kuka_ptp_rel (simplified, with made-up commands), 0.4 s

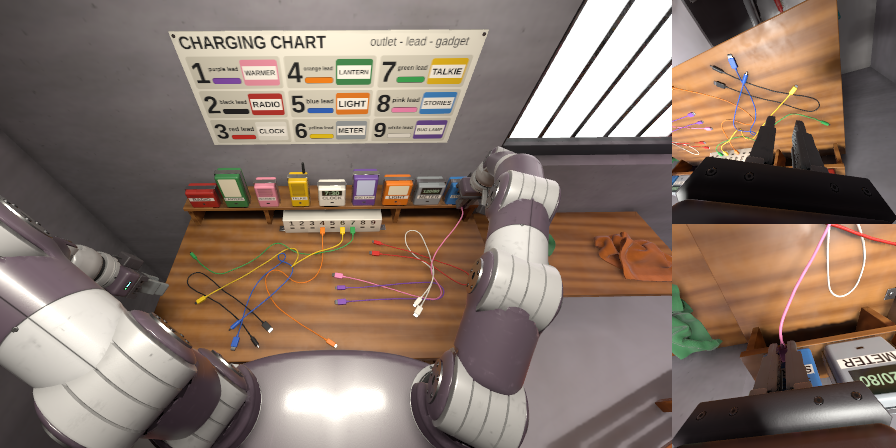R joints 24 56 16 48 9 46 -30, 615 -409 960, 27 0 -96, -1 100 0, 12. L joints 56 2 40 100 27 43 -106, 299 418 1028, 24 -20 -95, 49 87 -6, 26. Torso joints 754. Base. Head 0 52. Camera 14 0 1623, 62 0 -79, 0 -100 0

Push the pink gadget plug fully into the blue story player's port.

R: PTP_REL {A1 0.43, A2 -2.31, A3 1.41, A4 2.44, A5 -0.03, A6 -0.73, A7 -0.58}
R: GRIP(0.0)
L: PTP_REL {A1 0.22, A2 -0.20, A3 0.04, A4 0.17, A5 0.07, A6 0.04, A7 -0.27}
